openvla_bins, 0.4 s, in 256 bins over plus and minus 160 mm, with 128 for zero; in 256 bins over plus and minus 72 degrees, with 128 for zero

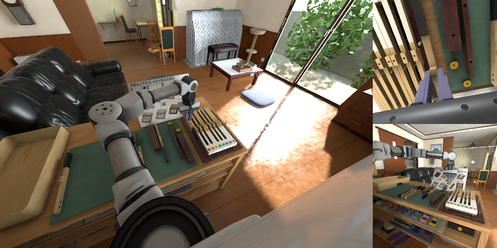R 11 -30 742, 0 70 71, -93 25 -25, 11. Base. Camera 658, 0 -69 -72

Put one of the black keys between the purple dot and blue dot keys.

211 106 156 128 129 128 0 128 128 128
